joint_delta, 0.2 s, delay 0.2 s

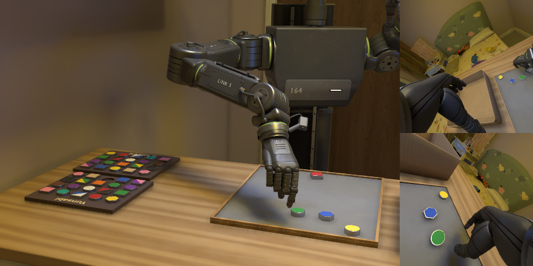R joints 89 41 -100 81 66 -50 44, 655 -203 55, 0 0 -100, 99 13 0, 23, tips 13 15 105, 13 64 105, 6 37 63, -9 34 55, -18 33 50. L joints 146 24 -116 95 106 -71 65, 510 55 373, 0 0 -100, -100 0 0, 81, tips 13 10 103, 18 -89 104, 3 -90 105, -11 -90 102, -24 -88 86. Torso joints 618. Base. Camera 1631 -426 415, -97 5 -23, 5 100 1

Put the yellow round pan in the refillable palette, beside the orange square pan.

R476291522262534504456500t500500500m500500500r500500500l499500499 L500500501499501499499500
